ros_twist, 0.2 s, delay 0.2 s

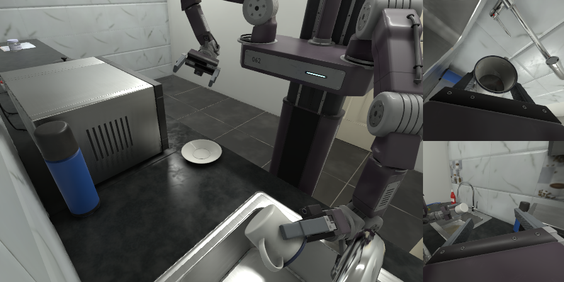R 343 -222 1087, 83 56 -7, 55 -77 32, 110. L 551 239 934, 88 -41 24, 0 50 86, 81. Camera 821 336 1329, -59 -58 -56, -71 70 1

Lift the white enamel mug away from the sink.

right_twist: {linear: {x: 0.000, y: 0.000, z: 0.000}, angular: {x: 0.00, y: 0.00, z: 0.00}}
right_gripper: {position: 0.110}
left_twist: {linear: {x: 0.000, y: 0.000, z: 0.000}, angular: {x: 0.00, y: 0.00, z: 0.00}}
left_gripper: {position: 0.070}
